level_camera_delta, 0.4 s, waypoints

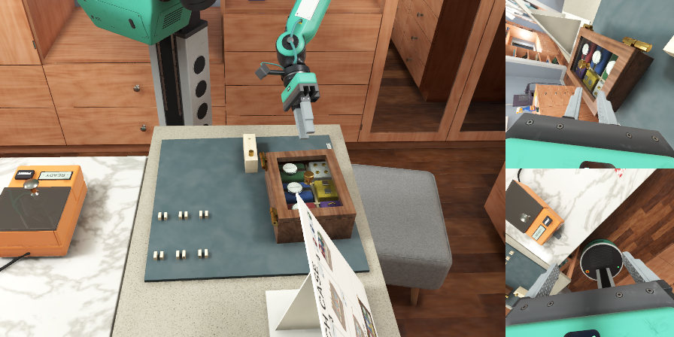R -576 449 925, 0 100 0, -84 0 54, 110. L 131 658 884, 16 54 -83, -26 83 49, 26. Base. Camera 796, 1 66 75, 100 -1 0

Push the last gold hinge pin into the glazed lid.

R500500500500500500500 L489488496488534453500 B500500500
